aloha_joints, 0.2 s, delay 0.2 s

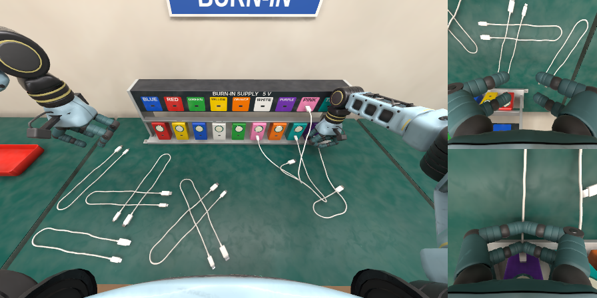R joints 96 46 -114 57 105 -82 -82, 549 -405 33, -11 -1 -99, 0 100 -1, 0, tips 19 -4 107, 19 5 108, -19 5 109, -19 -5 109. L joints 132 75 -114 112 105 -101 -54, 405 345 213, 0 0 -100, 0 100 0, 33, tips 19 25 110, 19 -25 110, -19 -25 110, -19 25 110. Torso joints 624. Base. Head 0 50. Camera 127 0 520, 64 0 -77, 0 -100 0
[2.296, 1.317, -1.994, 1.947, 1.837, -1.770, -0.950, 0.30, 0.019, 0.025, 0.110, 0.019, -0.025, 0.110, -0.019, -0.025, 0.110, -0.019, 0.025, 0.110, 1.671, 0.809, -1.997, 0.994, 1.835, -1.429, -1.430, 0.00, 0.019, -0.004, 0.107, 0.019, 0.005, 0.108, -0.019, 0.005, 0.109, -0.019, -0.005, 0.109, 0.624, 0.000, 0.000, 0.000, 0.001, 0.874]

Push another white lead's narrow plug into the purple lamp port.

[2.295, 1.315, -1.995, 1.945, 1.837, -1.769, -0.951, 0.30, 0.019, 0.025, 0.110, 0.019, -0.025, 0.110, -0.019, -0.025, 0.110, -0.019, 0.025, 0.110, 1.671, 0.808, -1.994, 0.991, 1.834, -1.430, -1.429, 0.06, 0.019, -0.016, 0.108, 0.019, 0.016, 0.107, -0.019, 0.016, 0.107, -0.019, -0.016, 0.107, 0.624, 0.000, 0.000, 0.001, 0.000, 0.873]
